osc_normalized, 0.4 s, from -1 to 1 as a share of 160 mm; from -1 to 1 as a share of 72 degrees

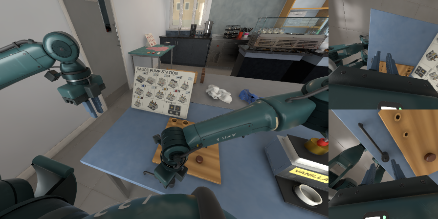R 265 50 83, 0 0 -100, 91 -41 0, 44. L 327 352 261, 0 0 -100, 100 -4 0, 17. Base. Camera 111 26 518, 74 24 -63, 30 -95 0

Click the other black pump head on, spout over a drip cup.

[0.023, -0.006, -0.068, 0.000, 0.000, 0.000, 0.21, 0.000, 0.000, 0.000, 0.000, 0.000, 0.000, 0.68, 0.000, 0.000, 0.000]
